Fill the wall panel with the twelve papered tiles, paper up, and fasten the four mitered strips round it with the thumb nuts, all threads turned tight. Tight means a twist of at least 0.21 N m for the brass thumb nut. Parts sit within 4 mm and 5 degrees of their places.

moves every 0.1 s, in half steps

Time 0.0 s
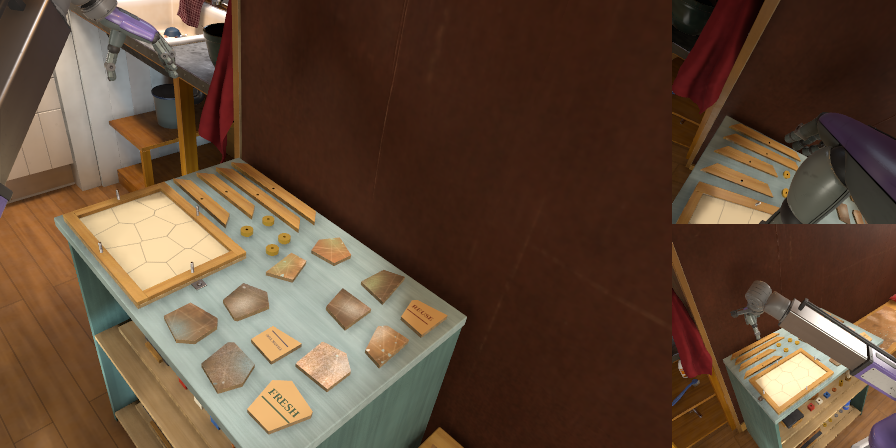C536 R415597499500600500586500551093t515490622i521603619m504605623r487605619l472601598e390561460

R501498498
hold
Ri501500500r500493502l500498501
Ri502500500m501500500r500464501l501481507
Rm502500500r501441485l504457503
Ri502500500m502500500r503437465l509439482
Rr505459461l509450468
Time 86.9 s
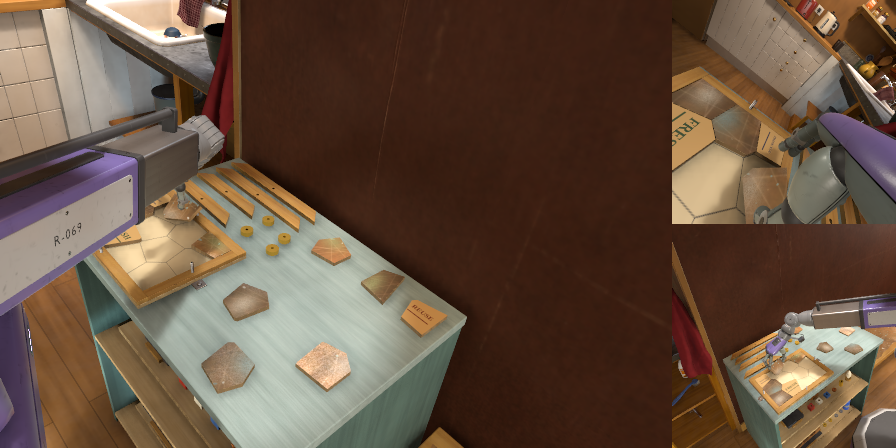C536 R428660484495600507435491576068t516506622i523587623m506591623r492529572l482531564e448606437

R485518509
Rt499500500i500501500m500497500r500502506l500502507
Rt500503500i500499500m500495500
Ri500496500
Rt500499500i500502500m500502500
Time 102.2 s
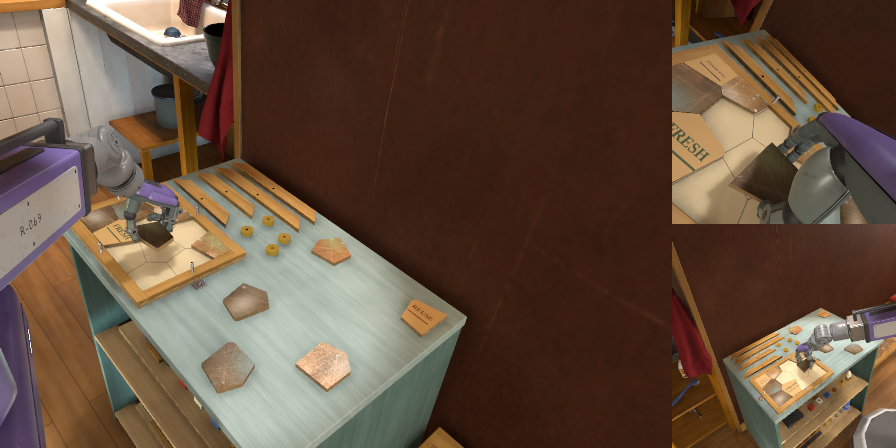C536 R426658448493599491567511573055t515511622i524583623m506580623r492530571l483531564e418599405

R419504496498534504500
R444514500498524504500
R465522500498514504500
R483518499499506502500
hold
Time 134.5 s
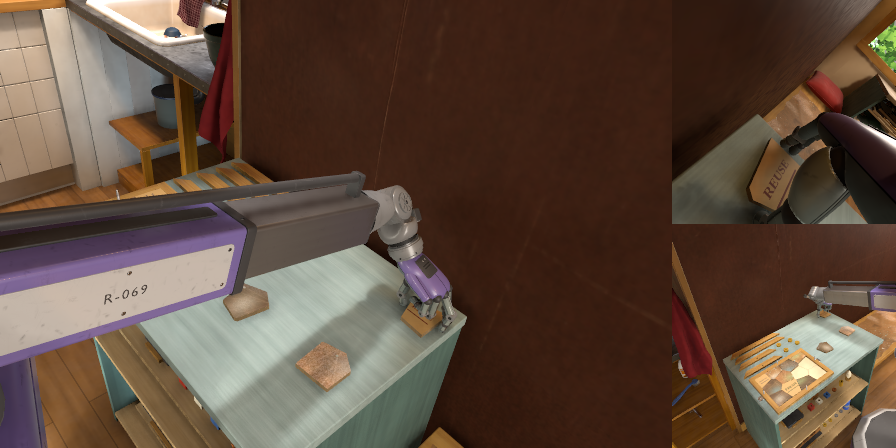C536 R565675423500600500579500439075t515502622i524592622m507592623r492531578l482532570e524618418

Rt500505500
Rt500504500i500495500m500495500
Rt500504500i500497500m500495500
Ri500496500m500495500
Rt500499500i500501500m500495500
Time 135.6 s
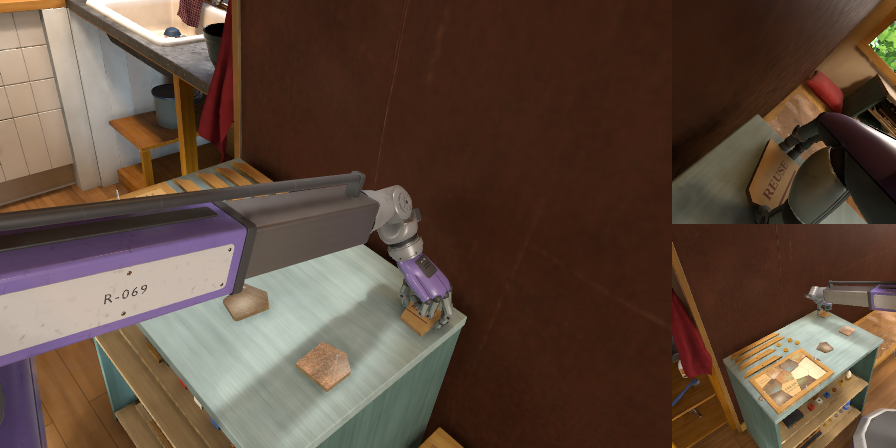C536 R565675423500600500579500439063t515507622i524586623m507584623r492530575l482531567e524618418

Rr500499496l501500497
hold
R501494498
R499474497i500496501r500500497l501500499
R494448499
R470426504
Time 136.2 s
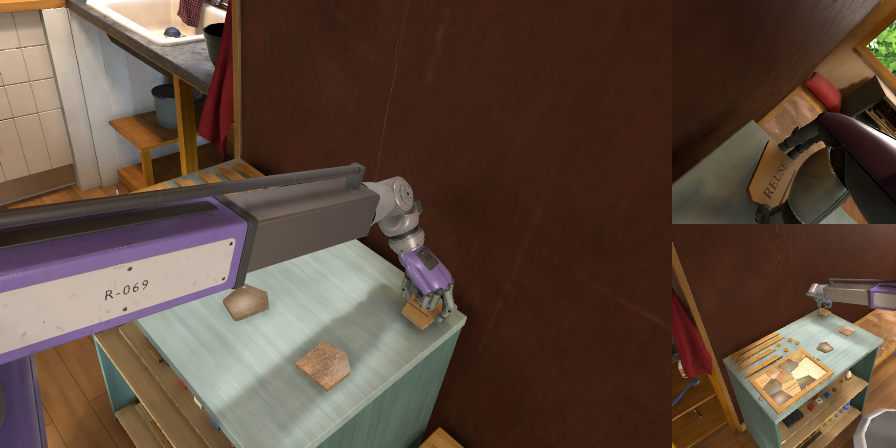C536 R564668423500600500579500439062t515508622i524586623m507584623r492530571l483531563e524614418

R439420511
R405438518499500497500
R384464522
R373486526497500497500
R369494526
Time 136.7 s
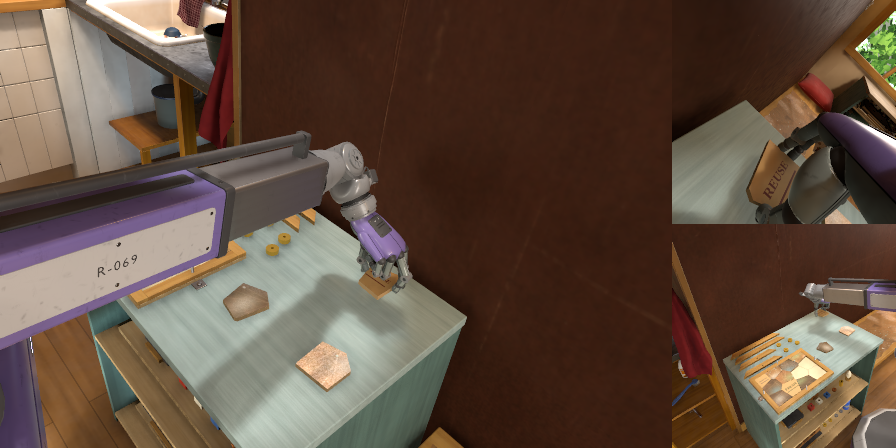C536 R539658428503600498579497439061t515508622i524585623m507583623r492530571l483531563e503603421

R369498526496500498500
R372498525498500499500
R371500527498500499500
R366500527498500499500
R367500526496500498500
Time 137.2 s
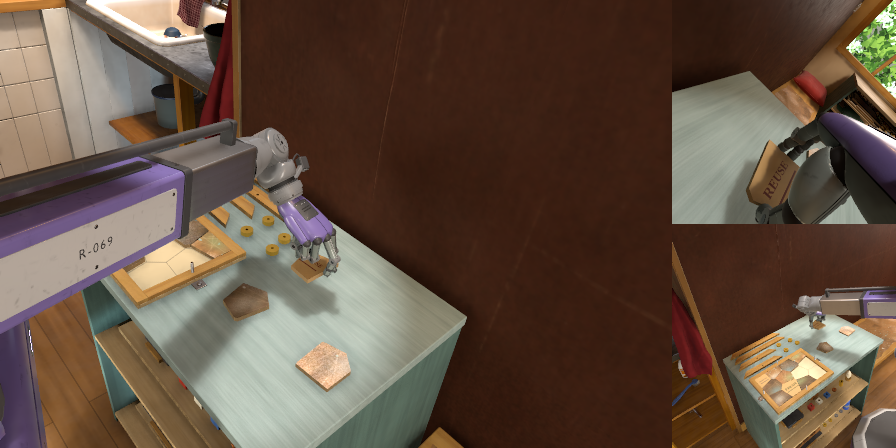C536 R507658435505600497579494439061t515508622i524585623m507583623r492530571l483531563e474604427

R369500526
R371500527498500499500
R371500527499500497500
R368500528
R369500526498500499500
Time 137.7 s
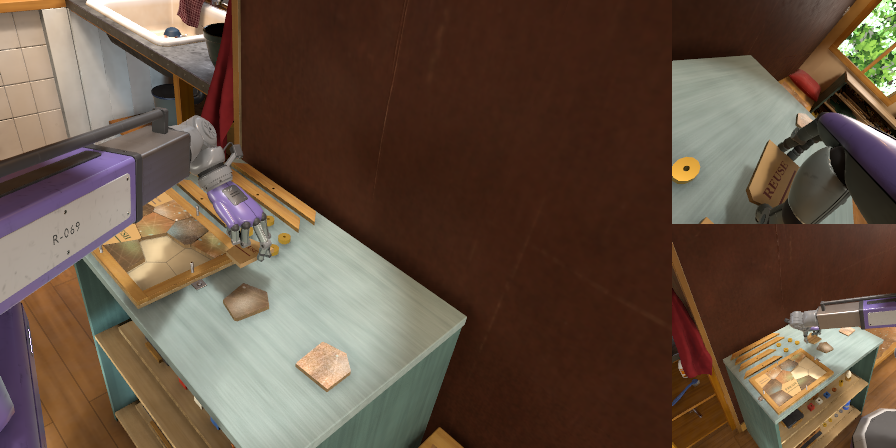C536 R474658442508600495579491440061t515508622i524585623m507583623r492530571l483531563e445604433

R373500526498500499500
R380500525496500498500
R397502523
R413506519
R440516513
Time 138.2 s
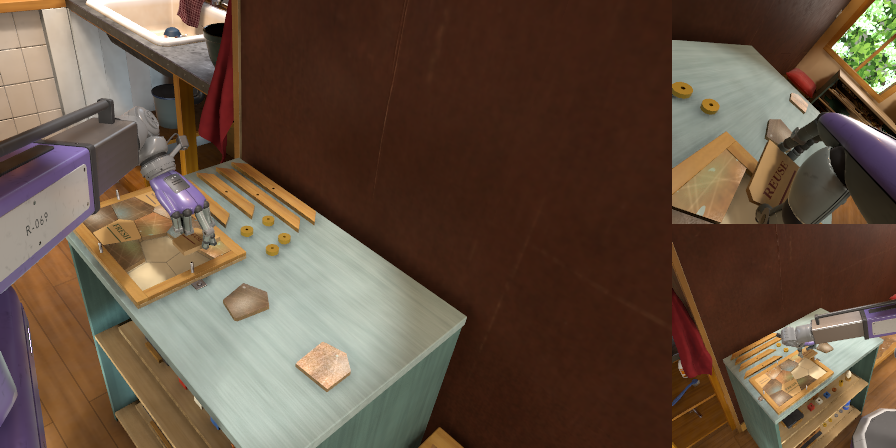C536 R448659447510599493579488440061t515508622i524585623m507583623r492530571l483531563e421606439

R462522508
R481518503500500500500
hold
hold
hold
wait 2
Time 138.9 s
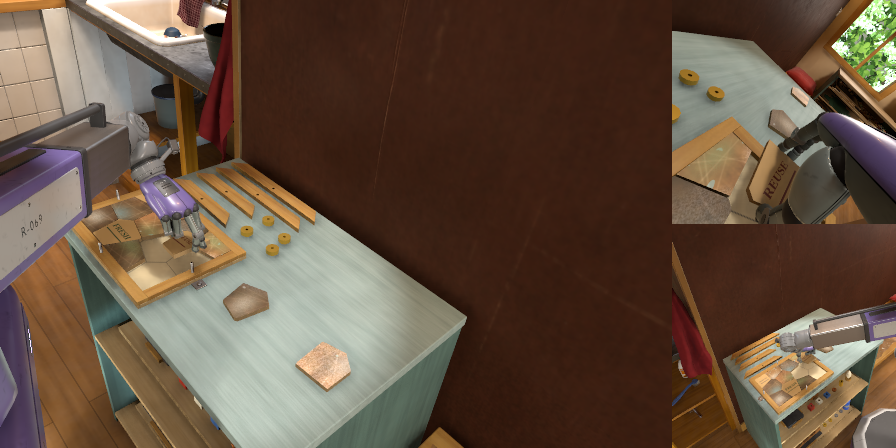C536 R445662448510599493579488440061t515508622i524585623m507583623r492530571l483531563e417609440

R503500499
hold
R503500499
hold
hold
R500524500500502500500
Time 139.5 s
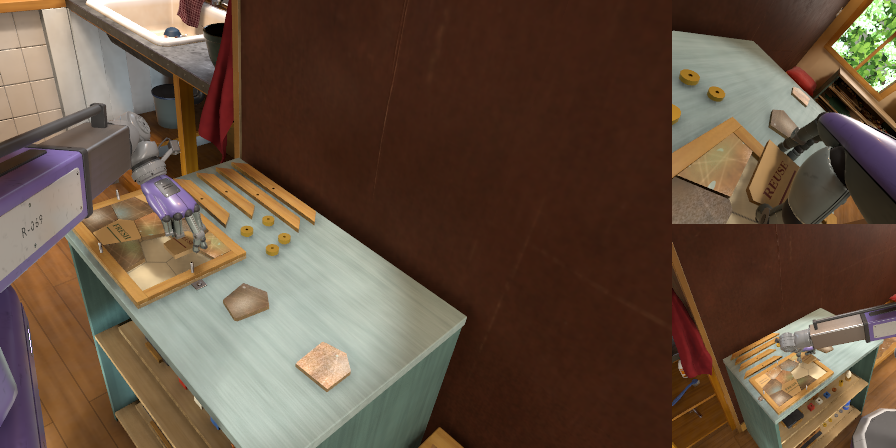C536 R445662448510599493579488440061t515508622i524585623m507583623r492530571l483531563e417609440

R500548500
R500550500
R501530498
R503514499
R504504502
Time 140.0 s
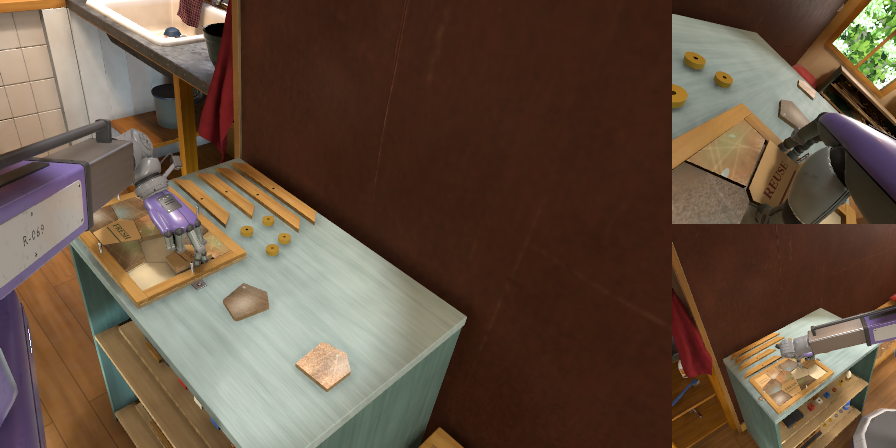C536 R445671448510599493579488439061t515508622i524585623m507583623r492530571l483531563e417617441

R504498502
hold
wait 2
Rt500502500i499498500m500499500r500500499
Rt501500500i501500500m501500500r500500499l500500499
Rt500499500i500501500m500501500r499500500l499500500
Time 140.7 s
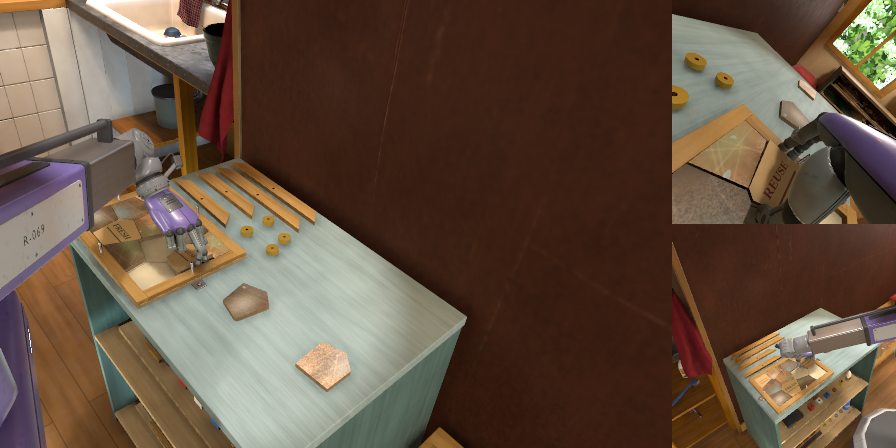C536 R446671449510599493579488439062t515508622i524586623m507584623r492530571l483531563e418617442

Rm500501500r499500500l500500501
Rt500499500i500501500m499501500r500500501l500500501
Rt500498500i500501500m500502500r501500500
Rt500496500i500503500m500504500
Ri500504499m500506500r500501503l500501502
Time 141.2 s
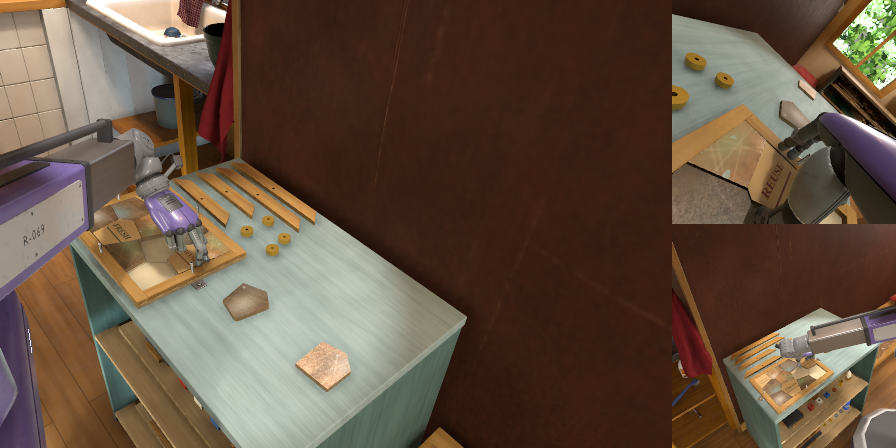C536 R446671449510599493579488439067t515505622i524588623m507586623r492530571l482531563e418617442

Rt500498500l501500504
Rr499501505l500501506
Rt500501500l500501502
Ri499500500r499501503l500501502
R503498499l500501502
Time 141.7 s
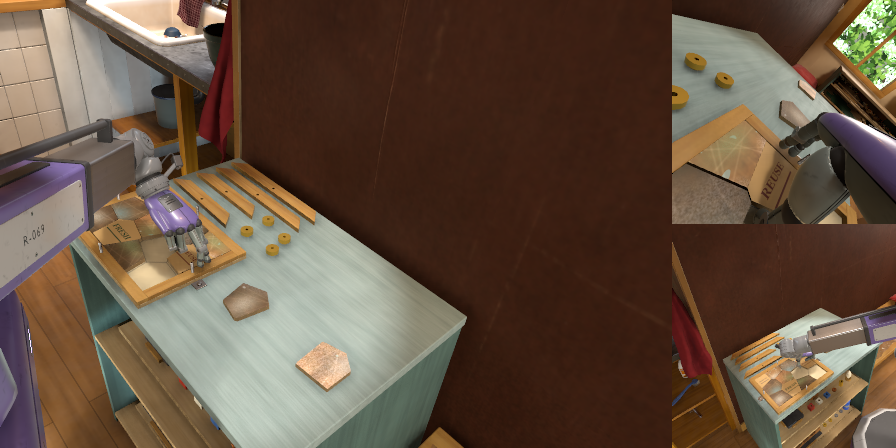C536 R446671449510599493579488439072t515504622i524591623m507591623r491531577l482532568e418617442

R505498498
R506498496
R505498493l500500501
R502496496l500500501
R500494500
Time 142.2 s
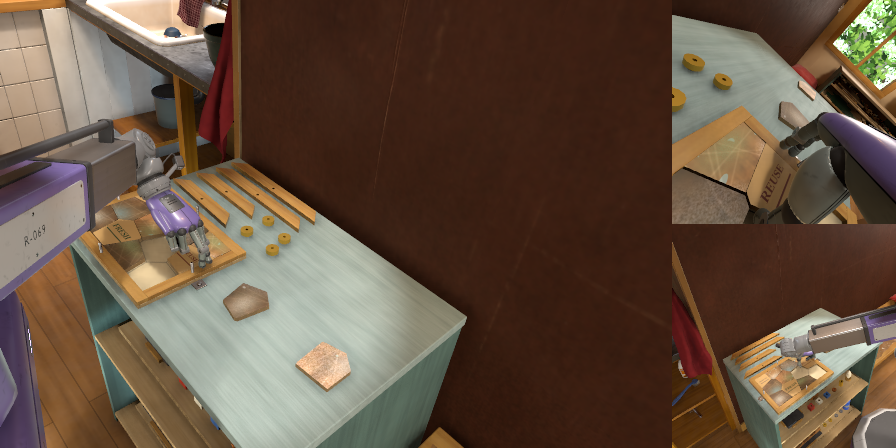C536 R446671448509599493579488439072t515504622i523591623m507591623r491532578l482532570e418616441

R497494503
hold
hold
hold
R501472498t500498500i500502500m500502500
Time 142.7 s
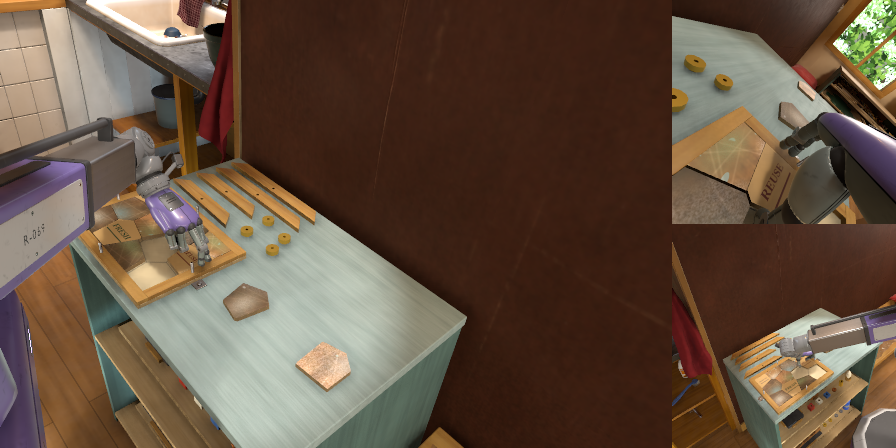C536 R446670449510599493579488439072t515504622i523591623m507591623r491532578l482532570e418616442

R503448497499496502500t500495500i500505499m500506500
R508436491499472502500t500492500i500508498m500509500
R515446485501446503500t500493500
R521466487502422501500
R525486498502410501500
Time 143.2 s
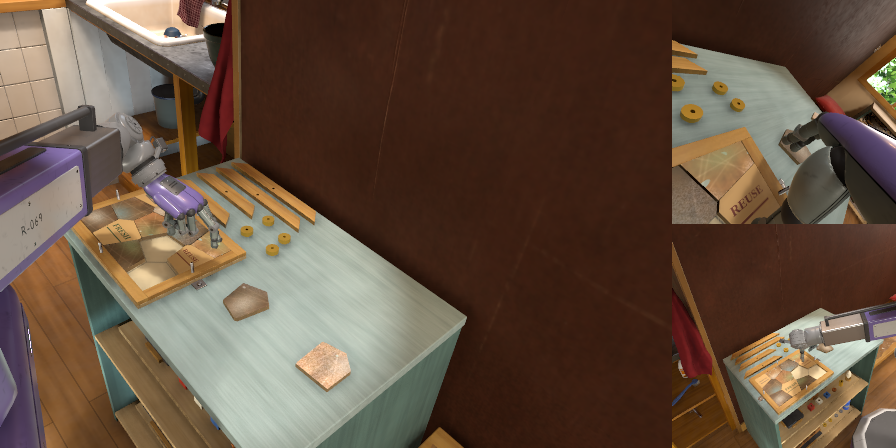C536 R449658447510599497596490475089t515496622i523599621m507600623r491532578l482532570e418605430

R526496520502404501500
R529500539501402503500
R533500540501400503500
R538500527501400503500
R542500509501402503500
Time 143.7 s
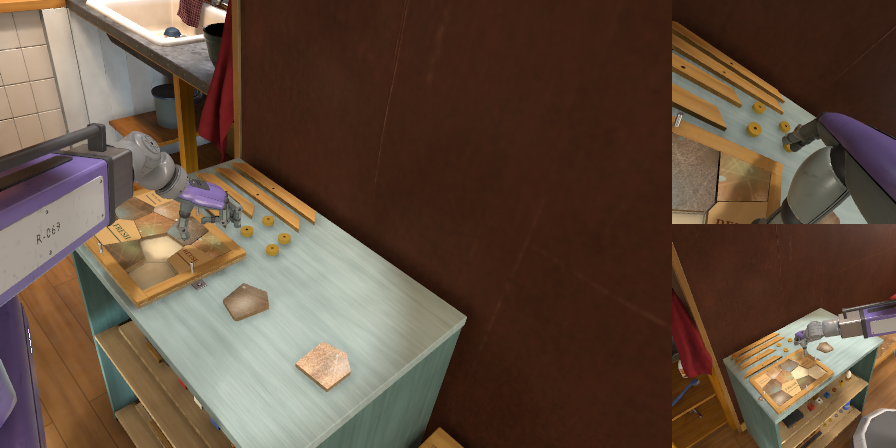C536 R457658455507600503583493555089t515495622i523599621m507600623r491532578l482532570e429604412

R545500496500404504500
R544498484501410503500
R544496480501418503500
R541498476501424503500
R541500476499424502500
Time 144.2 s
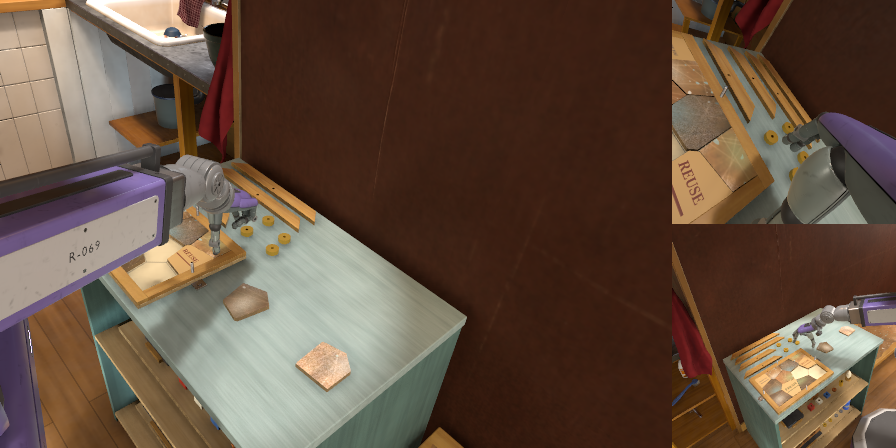C536 R467658451502600505525495597089t515495622i523599621m507600623r491532578l482532570e452602398

R540500474499422502500
R537498470499414502500
R534498462499406502500
R523498451499404502500
R515498441499402502500
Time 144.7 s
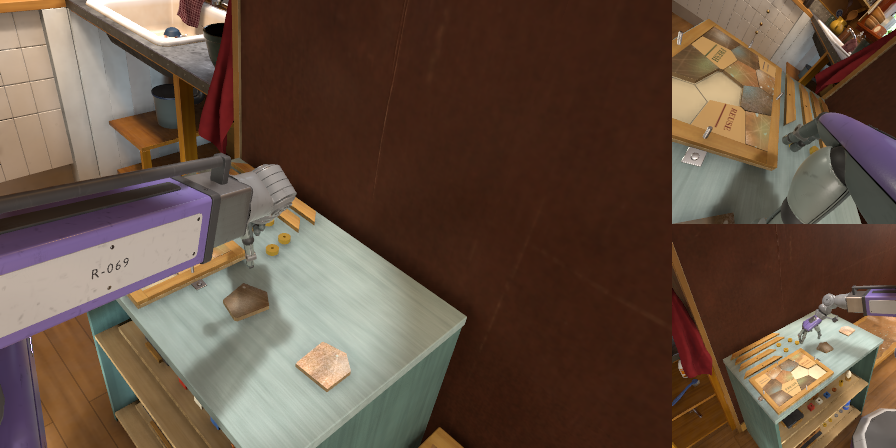C536 R474658442499600504452496587089t515495622i523599621m507600623r491532578l482532570e477603396

R504498430497402501500
R497498427496400500500
R499500432496402500500
R505500443496402500500
R514504458496404498500
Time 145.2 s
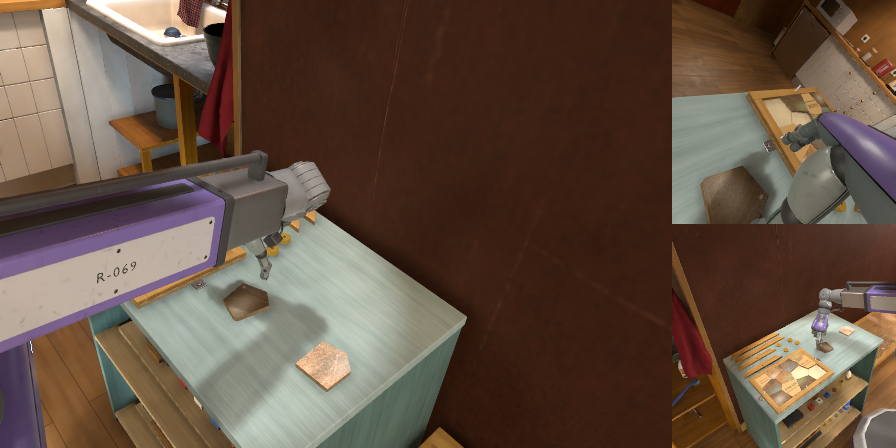C536 R475658426499600502403498523089t515495622i523599621m507600623r491532578l482532570e489603401

R518508469496408498500
R520516478496418498500
R519522482496432498500
R514530487498448499500
R510534491498464499500
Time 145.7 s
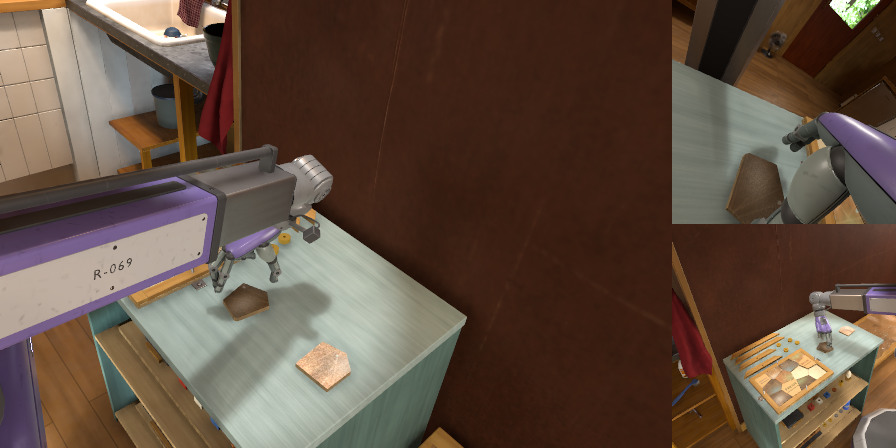C536 R479664422499600501407500464089t515495622i523599621m507600623r491532578l482532570e491606413

R504524495498482499500
R502510496
hold
R501498498500500500500
hold
R501510498
R501532498
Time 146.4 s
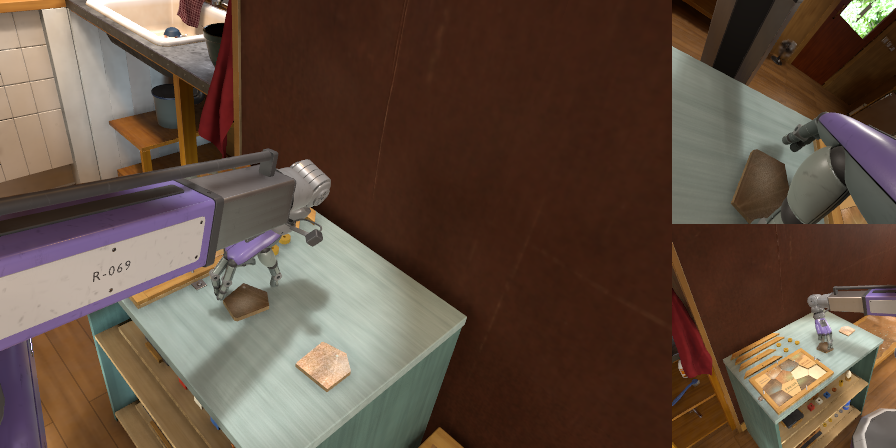C536 R479667421500600500409500459089t515495622i523599621m507600623r491532578l482532570e490610415

R501546498
R501540498
R499524497
hold
hold
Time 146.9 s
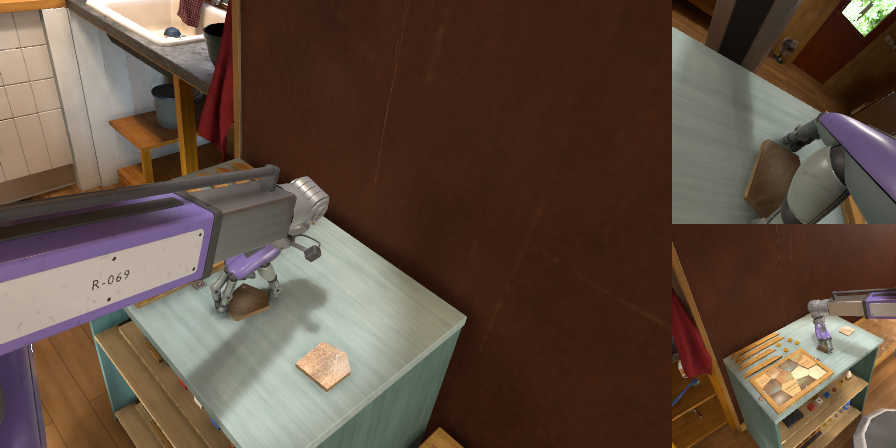C536 R479675421500600500409500459089t515495622i523599621m507600623r491532578l482532570e491617416

hold
Rt500502500i500497501m500497500
R501500498t500504500i500495501m500495500
hold
Rt500504500i500496501m500495500
Rt500505500m500495500
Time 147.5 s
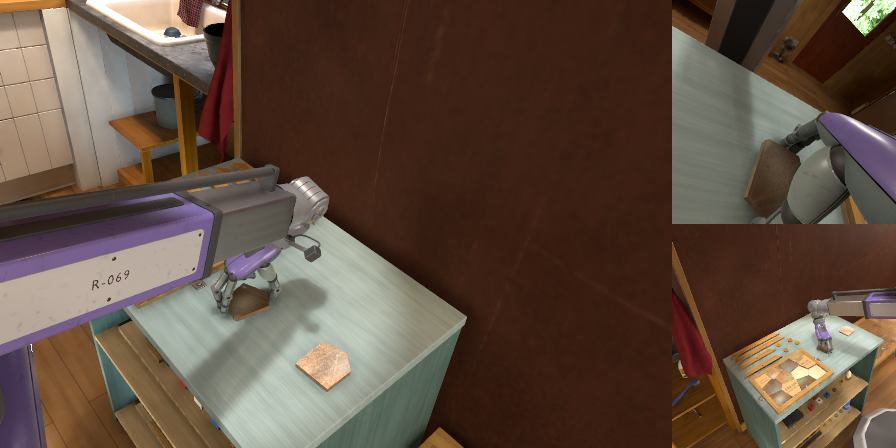C536 R479675421500600500409500460083t515497622i523594622m507595623r491532578l482532570e491617415

Ri500495501m500495500
Rt500505500m500495500
Rt499500500i500496501m500501500
Rt500502500m500499500
Rt500505501i500496501m500498500r500499497l501500499
Rm500497500r500499496l501499497
Rl502499496
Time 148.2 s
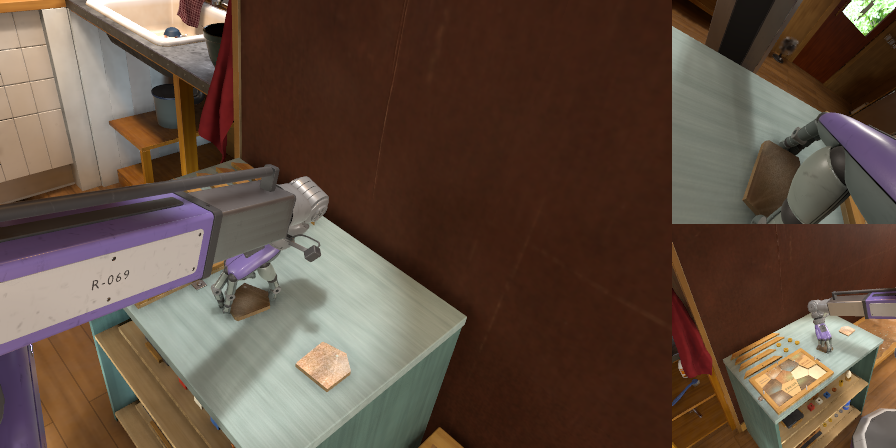C536 R479675421500600500409500460078t515498622i524589623m507592623r491531577l482532569e490617415

Rr500499496l501499496
Ri500498500r500499496l501500497
hold
Rr500499496
hold
R500498500
R500478500500498500500
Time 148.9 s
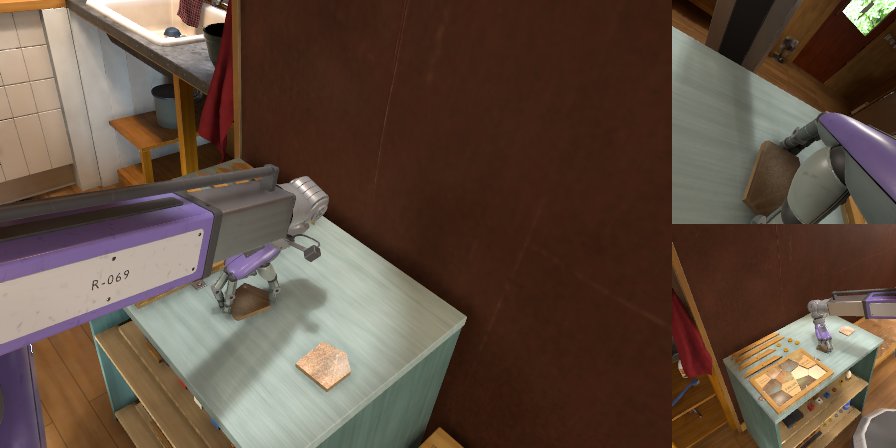C536 R479675422500600500409500459078t515498622i524589623m507592623r492530571l482531563e490617415

R498452499500500500500
R493424501500506500500
R481410509499518502500
R457432525499540502500
R432468542500564504500
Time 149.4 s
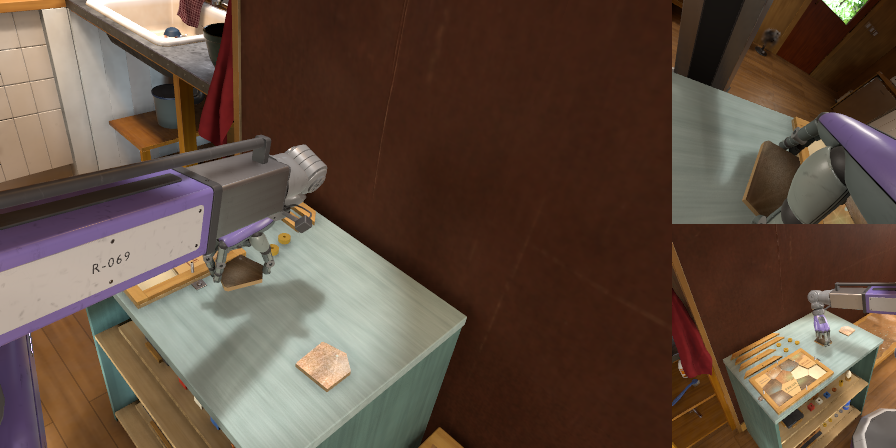C536 R473659425500600500403500477078t515498622i524589623m507592623r492530571l482531563e488603415

R416492553500578504500
R412498553502582505500
R412498553502584505500
R410498553504584506500
R411498555504584506500
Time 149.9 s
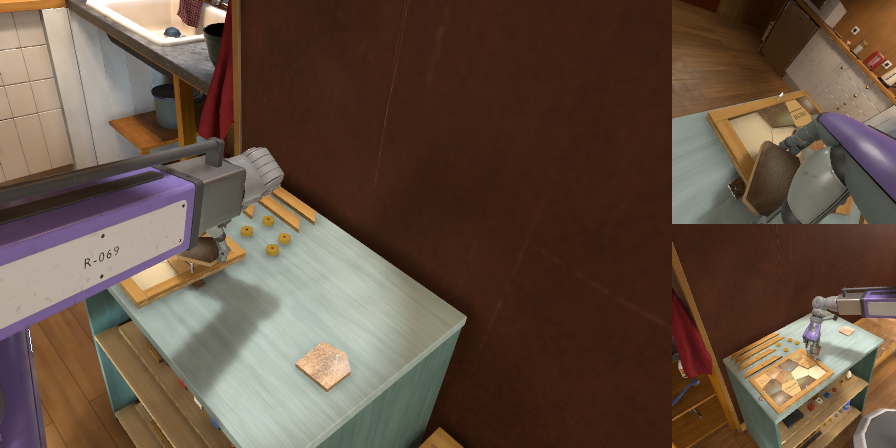C536 R452658439496600501410496544078t515498622i524589623m507592623r492530571l482531563e472603408

R412500553507584505500
R415500551507580505500
R419498548507576503500
R430498542506566502500
R441502536506556502500
